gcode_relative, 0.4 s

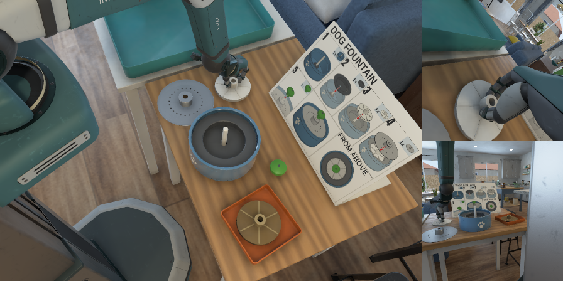R 629 35 30, 0 0 -100, 100 4 0, 24, tips 15 25 124, 21 63 125, 4 64 125. Base. Camera 55 -404 921, 36 32 -88, 71 -70 3

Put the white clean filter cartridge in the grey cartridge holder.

G91 G1 X-0.1 Y0.0 Z6.8 A0.0 B0.0 C0.0 S7.6
M100 (thumb) 0.0 2.8 -1.3
M100 (index) 0.6 -1.6 -0.5
M100 (middle) 0.0 -1.7 -1.2
